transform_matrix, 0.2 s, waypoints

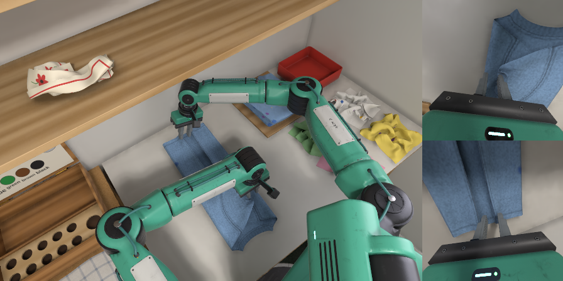R 733 -191 33, 6 24 -97, 25 94 25, 24. L 387 -177 31, -3 -9 -100, 24 96 -10, 22. Base. Camera 145 183 938, 44 -38 -81, -72 -69 -7
right matrix: -0.966 0.249 0.063 0.733 0.257 0.936 0.241 -0.191 0.002 0.249 -0.968 0.033; gripper: 0.024
left matrix: -0.970 0.244 -0.025 0.387 0.245 0.965 -0.094 -0.177 0.002 -0.097 -0.995 0.031; gripper: 0.022
base: 0.000 0.000 0.000

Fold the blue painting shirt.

right matrix: -0.966 0.253 0.041 0.729 0.257 0.954 0.153 -0.201 -0.001 0.158 -0.987 0.033
left matrix: -0.970 0.243 -0.026 0.383 0.244 0.964 -0.103 -0.195 0.000 -0.106 -0.994 0.031; gripper: 0.025
base: 0.000 0.000 0.001
